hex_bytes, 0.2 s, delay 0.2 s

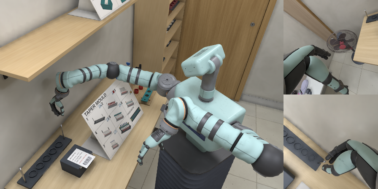R -367 836 901, 24 95 -22, -89 31 35, 13, tips 13 27 104, 18 52 105, 3 52 106. L 67 690 551, 0 100 0, 81 0 58, 81, tips 13 10 103, 18 -89 104, 3 -90 105. Base. Camera 1067, 3 61 79, 100 -5 0

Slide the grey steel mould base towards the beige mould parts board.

82682382A862773829D80800800800800800800800800800800800800800800800000800800800800800800800800800800800800
